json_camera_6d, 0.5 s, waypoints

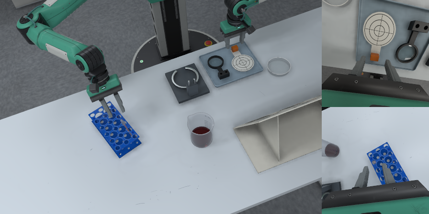R -156 14 1322, 36 81 46, -92 39 2, 36. L 301 -263 1556, 12 56 82, -94 34 -9, 52. Camera 1962, -12 -57 -82
{"right": {"position": [-0.156, 0.014, 1.322], "rotation": [0.160, 0.430, -0.889, -0.921, 0.389, 0.022], "gripper": 0.036}, "left": {"position": [0.301, -0.263, 1.556], "rotation": [0.332, 0.752, -0.569, -0.935, 0.341, -0.095], "gripper": 0.052}}

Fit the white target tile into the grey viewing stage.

{"right": {"position": [-0.155, 0.014, 1.322], "rotation": [0.161, 0.430, -0.889, -0.921, 0.390, 0.022], "gripper": 0.036}, "left": {"position": [0.309, -0.246, 1.581], "rotation": [0.332, 0.749, -0.573, -0.936, 0.339, -0.098], "gripper": 0.052}}
